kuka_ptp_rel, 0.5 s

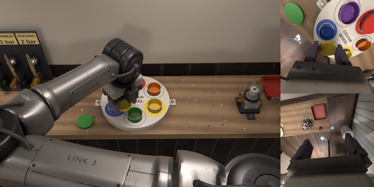R joints 111 37 -87 107 -69 100 -107, 459 -138 310, 0 0 -100, 0 -100 0, 94. L joints 93 80 -102 122 -100 81 -100, 406 417 73, 7 6 -100, 60 -80 -1, 49. Torso joints 459. Base. Camera -66 379 637, 66 -2 -75, -4 -100 -1

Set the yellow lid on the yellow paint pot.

R: PTP_REL {A1 -0.04, A2 -0.03, A3 -0.01, A4 0.05, A5 -0.02, A6 -0.08, A7 0.07}
L: PTP_REL {A1 -2.22, A2 -11.61, A3 0.24, A4 3.71, A5 -3.23, A6 0.66, A7 15.82}
L: GRIP(46.2)
